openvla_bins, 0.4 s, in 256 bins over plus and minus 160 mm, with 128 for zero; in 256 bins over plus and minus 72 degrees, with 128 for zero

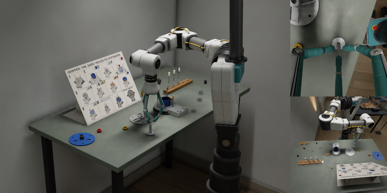R 26 112 2157, 0 92 40, 52 34 -79, 21, tips 0 -17 199, 15 9 200, -14 9 200. Base. Camera 1043, 1 -92 -40

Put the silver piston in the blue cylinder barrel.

128 131 130 128 128 128 31 128 128 128 128 128 128 128 128 128 128 128 128
